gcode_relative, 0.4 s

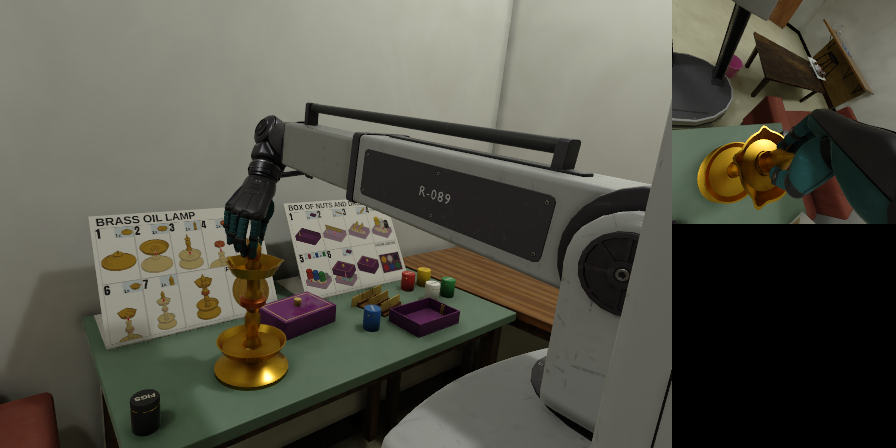R 653 131 261, 14 2 -99, -75 65 -9, 23, tips 14 29 122, 21 68 123, 3 65 124, -12 59 119, -28 61 108. Base. Camera -84 381 493, 84 -49 -22, -49 -87 6

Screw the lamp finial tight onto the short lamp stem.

G91 G1 X-0.8 Y0.2 Z0.0 A5.5 B1.8 C-38.6 S7.3
